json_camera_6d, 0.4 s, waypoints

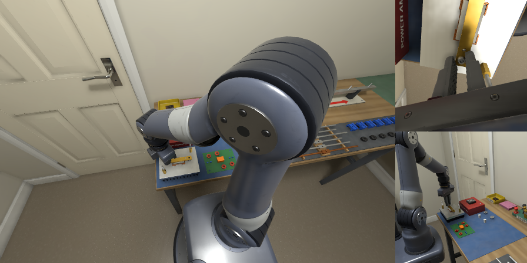R -125 113 608, 1 60 80, 64 61 -46, 15. Base. Camera 624, 0 -60 -80
{"arm": {"position": [-0.125, 0.113, 0.608], "rotation": [0.765, -0.518, 0.382, 0.644, 0.610, -0.461], "gripper": 0.015}, "base": [0.000, 0.000, 0.000]}

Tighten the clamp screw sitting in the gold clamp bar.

{"arm": {"position": [-0.125, 0.113, 0.608], "rotation": [0.766, -0.517, 0.381, 0.642, 0.611, -0.462], "gripper": 0.000}, "base": [0.000, 0.000, 0.000]}
